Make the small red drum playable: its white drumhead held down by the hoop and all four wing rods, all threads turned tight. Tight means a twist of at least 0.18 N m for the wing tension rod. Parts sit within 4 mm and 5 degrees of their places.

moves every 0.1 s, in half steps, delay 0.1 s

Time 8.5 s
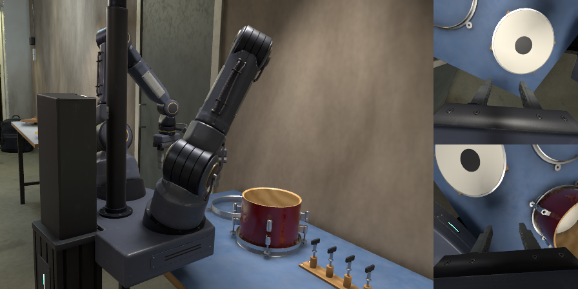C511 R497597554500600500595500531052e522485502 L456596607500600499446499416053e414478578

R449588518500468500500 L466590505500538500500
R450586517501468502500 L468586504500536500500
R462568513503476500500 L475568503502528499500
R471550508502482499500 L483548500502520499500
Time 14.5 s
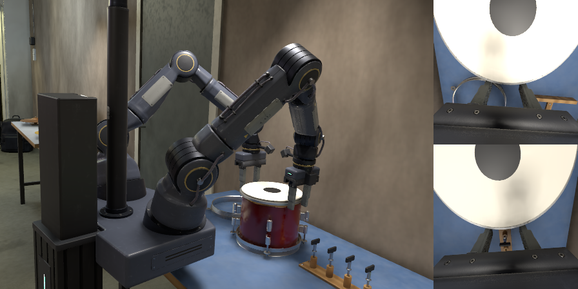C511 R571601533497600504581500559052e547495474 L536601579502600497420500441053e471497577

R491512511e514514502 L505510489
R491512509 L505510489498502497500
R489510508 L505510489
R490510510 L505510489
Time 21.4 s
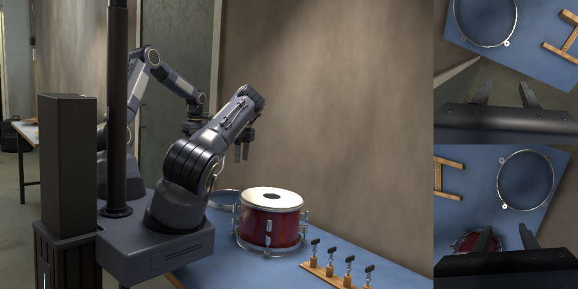C511 R530587619499600500557500582052e525522540 L480587654499600500443500418053e435493600

B529524468
B533527464
B531525466
B521517477
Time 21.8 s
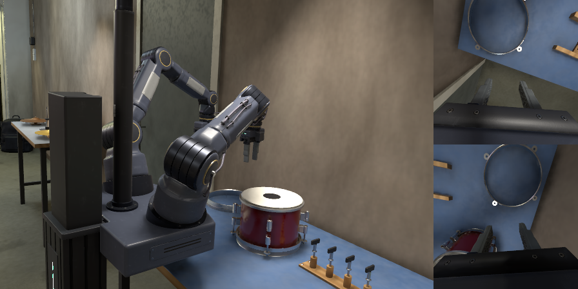C511 R542587626499600500563500577052e530522548 L495587665499600500436500423053e446493615

L498492489501500499500
hold
hold
hold
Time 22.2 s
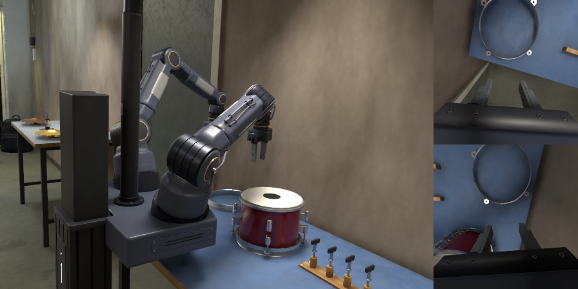C511 R548587628499600501566500575052e533521550 L502587669500600500433500425053e450493621

hold
L500500500
hold
hold
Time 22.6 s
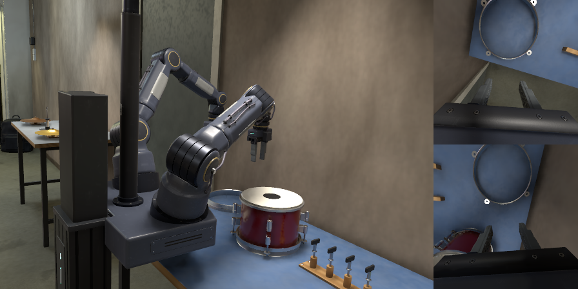C511 R548587628499600500566500575052e533522551 L502587669500600500433500425053e451493621

hold
R500526497 L500524497
R499554496 L500554497
R499578496 L499578499
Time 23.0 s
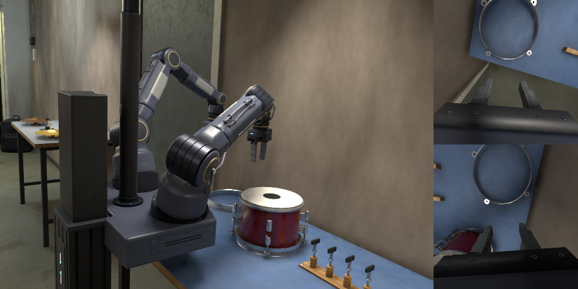C511 R548589628499600501566500575052e533523551 L502589669500600500433500426053e451494621

R499590496 L497588497
R499598496 L499596496
R497594497 L500594497
R497592497 L500592497
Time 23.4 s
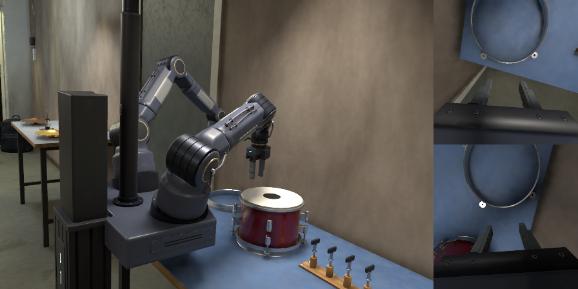C511 R548608628499600500566500575052e536530552 L502608669500600500433500425053e457501627

R500592497 L497590497
R500570497 L497570497
R499548496 L499548496
R499524496 L500522497
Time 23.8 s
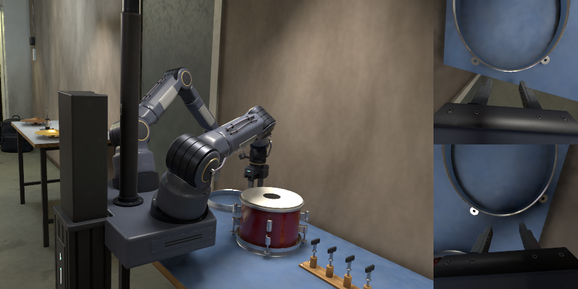C511 R548627628499600500566500575052e536540555 L502627669500600500433500426053e462511633

L500506497
hold
R500498497500502500500
hold
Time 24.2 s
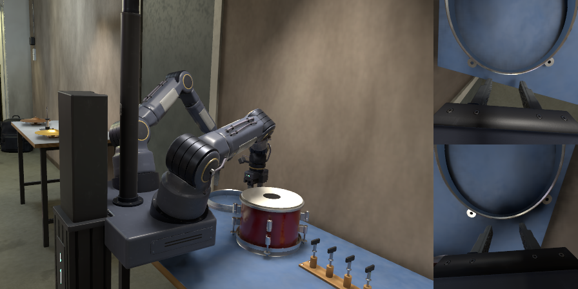C511 R548631628499600500566500575052e536541556 L502631669500600500433500425053e463513634

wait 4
L501496499
hold
L500498497
hold
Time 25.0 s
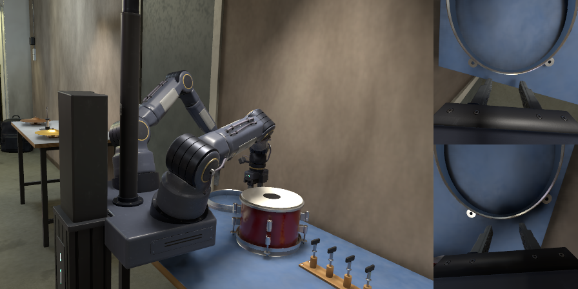C511 R548631628499600500567500574052e536542556 L502630669500600500433500425053e463513633

hold
R496502498505500506500 L500502497495500494500
R496510498511500512500 L502510496489500488500
R497526497510500510500 L499526496489500488500
R497536500507500504500 L500538494495502491500
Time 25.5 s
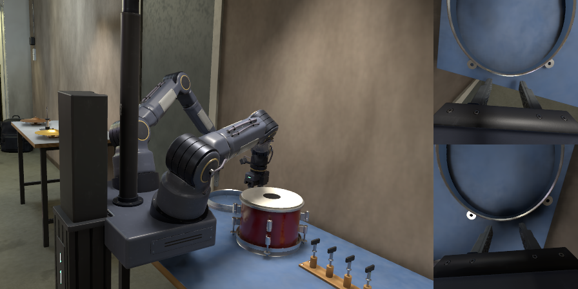C511 R547634628494600505567500574052e540543554 L502633669506600494433500425053e459516637

R494532503 L502532493
R491518503501500501500 L507518490
R489506505 L510506488
R487500510 L512500486
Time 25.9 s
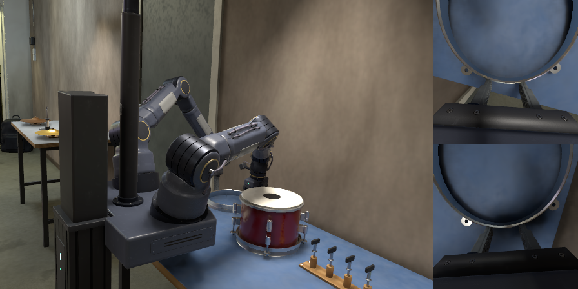C511 R546639629493599507567500574052e539546554 L503639667507600494433500426053e460520639

R488498508 L510498488
R487498507
hold
hold
R489470500 L512468481
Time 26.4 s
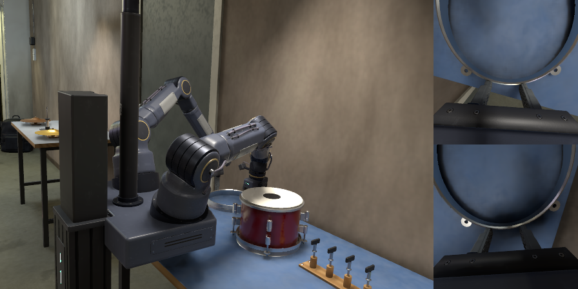C511 R546639629494600506567500574052e538547555 L504639668507600495434501425053e461520638

R492440491 L516440474
R498418472504504502500e527434464 L522418457497506497500
R500416453503506503500 L529418440496508498500
R504416444503506503500 L533418430497508497500
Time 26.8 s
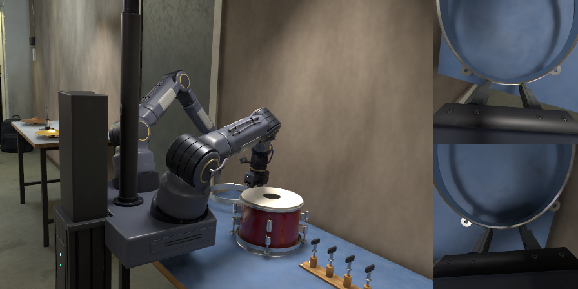C511 R547627624494600506568500573052e543533548 L505627663506600495433501426053e459509632

R503420439503506503500 L533422427497508497500
R503420436503506503500 L533420425497510497500
R505420438503506503500 L535422426497510497500
R505420438503506503500 L535422426496510498500
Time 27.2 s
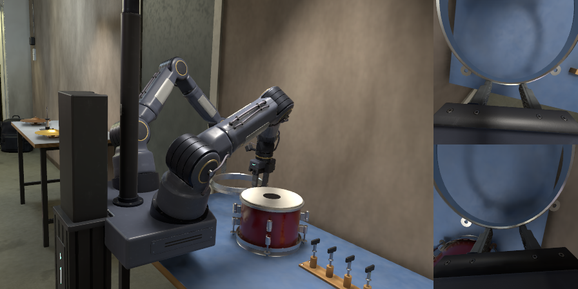C511 R550613611495600506571499570052e547520537 L510612652506600495430501429053e457500625

R505422438504506504500 L533424425496510498500
R505428432504506504500 L536428419497510497500e496464457
R506440428503506503500 L536440416497510497500
R508456418503508503500 L541458406497510497500
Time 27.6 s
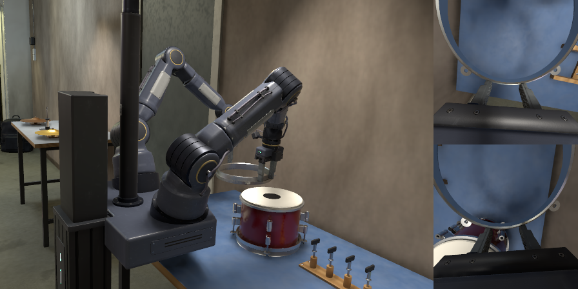C511 R554598596495600507574499567052e548506521 L515597639505600494426500432053e455491616

R511478413503508503500 L541478401497512497500
R511490410503508503500 L544490398497512497500
R513492408503510503500 L545494397496512496500
R511494410503508503500 L544494398496512496500
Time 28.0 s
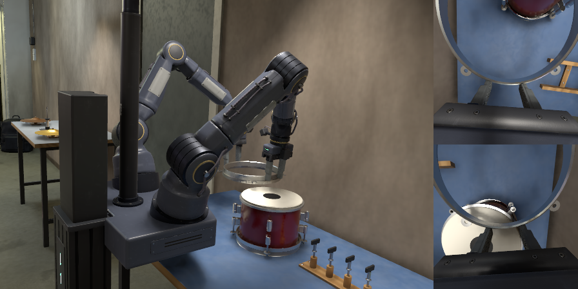C511 R559592573495600507579499561052e546496500 L524592619505600494421500438053e459488608

R511494410503508503500 L543494397497512497500
R511496410503508503500 L543496397497512497500
R513496408503508503500 L544496395496512496500
R513498408503508503500 L544498395496512496500
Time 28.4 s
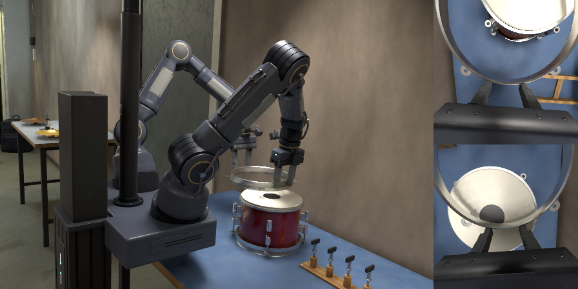C511 R564592552496600508583499555052e541490484 L532592600504600493417500444053e467488602

R512500414503508503500 L541500398497512497500
R506510434503506503500 L534510416497510497500
R501518460501504501500 L523518440
R498514486 L514512462496504496500
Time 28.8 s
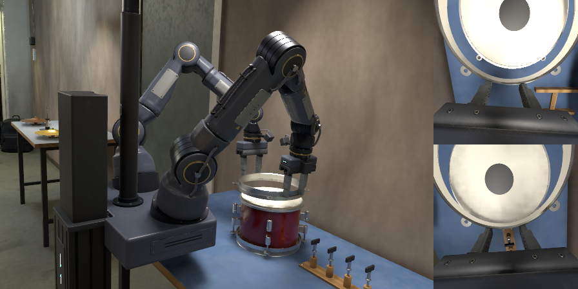C511 R568594534496600508586500550052e537488476 L539594583503600493414499449053e474490596

L508502479
R490496510504500502500
R488496511
hold
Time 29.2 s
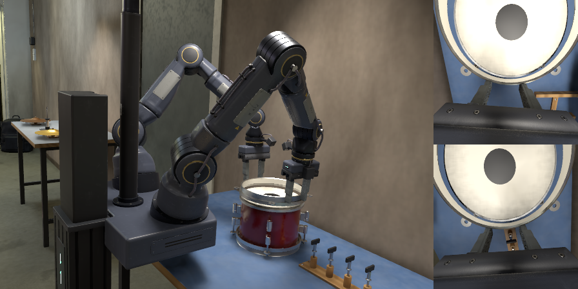C511 R568596532496600507587500550052e537488476 L540596581504600493414499449053e475491596

hold
R491498514 L505496487
R491500514504498502500 L502500487
R491504514 L502504487497500497500
R491508514 L502508487
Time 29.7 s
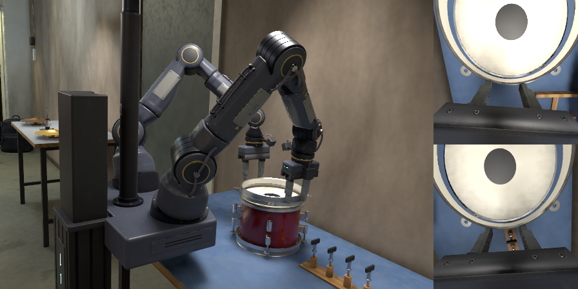C511 R568596532496600507587500550052e537488476 L540596581504600493414500449053e475491596

R491512514504498502500 L502510487
R491512514 L502510487
R490510512 L505510487
R490510512 L505508487
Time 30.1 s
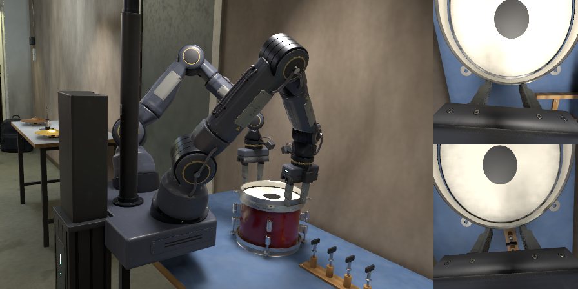C511 R568599532496600507586500550052e539490477 L539599581504600493414499449053e477492596

R491508514 L505506487
R493504513 L503504486
R491500511
L503498486
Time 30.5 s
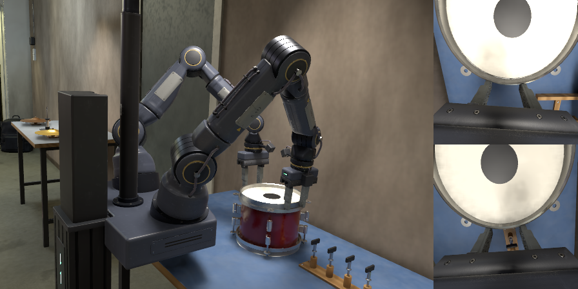C511 R568601532496600507586500550052e540491477 L539601581503600493414499449053e478493596

hold
L505498487
hold
R496498507500498500500 L500498494501502499500
R500498497494498497500 L496498501504502502500
R503496492492500494500e503500503 L491496508507502504500
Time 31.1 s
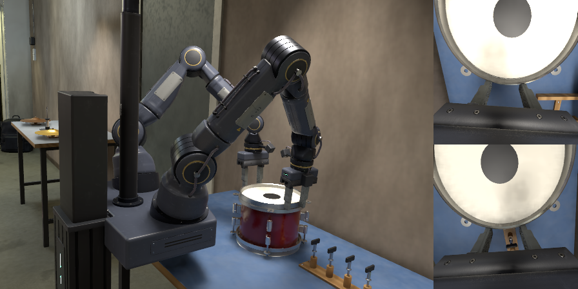C511 R568601532497600506586500551052e540491478 L539601581503600495414500449053e478492595

R506494486489500494500e501500501 L490492515510500505500
R505482487493504496500e492494500 L488474517508496503500
R502468490499512499482 L485450517504488502503
R503464489500526500500 L469446529500474500500
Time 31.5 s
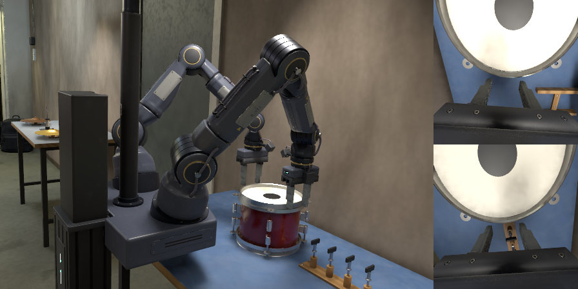C511 R570598529500600501588500547052e538489477 L537596585500600500416500446053e475489593

R509470483500540500500 L455460545500458500500
R512482481500548500500 L450472555500450500500e453474503
R511494479500552500500 L453480552500452500500
R512504478500554500500 L453484550500454500500
